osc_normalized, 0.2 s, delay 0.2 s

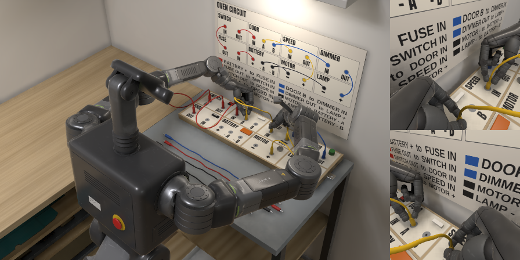R 662 -33 59, -19 54 -82, 94 34 1, 0, tips 17 37 125, 16 55 126, 6 44 67, -10 42 59, -22 41 54. L 663 91 58, -32 -48 -82, -85 53 2, 0, tips 18 -36 125, 17 -54 125, 7 -43 67, -10 -41 59, -21 -41 53. Base. Camera -477 -747 1186, 54 53 -65, 67 -74 -5

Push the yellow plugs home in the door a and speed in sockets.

[0.016, -0.044, 0.054, -0.004, 0.002, 0.000, 0.97, 0.002, -0.014, 0.001, 0.001, 0.012, 0.001, 0.000, 0.000, 0.000, 0.000, 0.000, 0.000, 0.000, 0.000, 0.000, 0.023, 0.038, 0.051, 0.000, 0.000, 0.000, 0.95, 0.001, 0.014, 0.002, 0.001, -0.014, 0.001, 0.000, 0.000, 0.000, 0.000, 0.000, 0.000, 0.000, 0.000, 0.000, 0.000, 0.000, 0.000]
